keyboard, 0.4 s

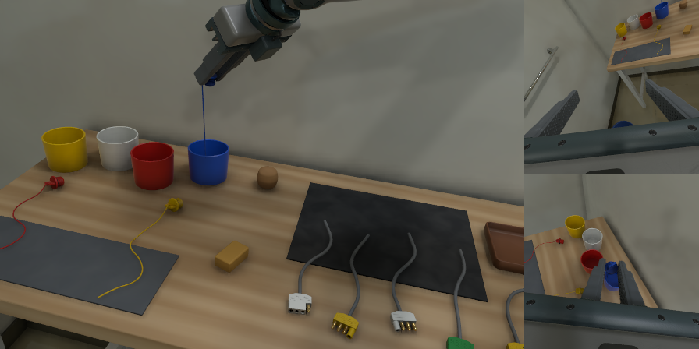R -70 251 738, -49 70 52, 73 0 69, 23. L -305 180 86, -27 52 81, 93 36 8, 128. Camera 482, 3 51 86, 100 -6 0

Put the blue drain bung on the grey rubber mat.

R> a4 s15 e8 x23
